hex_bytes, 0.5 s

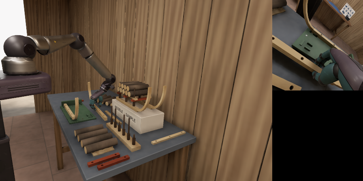R -267 431 1134, 0 100 0, -86 0 -52, 12, tips 15 33 124, 24 60 125, 6 60 125, -10 40 60, -21 39 55. Base. Camera 465, 1 24 97, 100 -4 0

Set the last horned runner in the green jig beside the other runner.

8078126B980080AC6AFF080080080080080080080080080080280B7D77F18117D4800800800
